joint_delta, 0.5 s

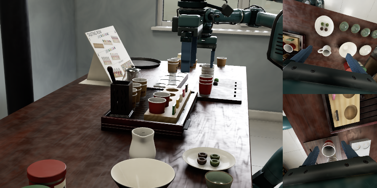R joints 96 64 -92 114 -86 92 -40, 410 -283 171, 0 0 -100, 100 0 0, 73. L joints -18 114 32 106 115 -95 27, 381 387 301, 0 0 -100, 0 100 0, 110. Torso joints 336. Base. Camera 264 1299 476, 24 -93 -27, -97 -26 2

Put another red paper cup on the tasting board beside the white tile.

R458596487516461466420500 L500500500500500500500500 B500500500
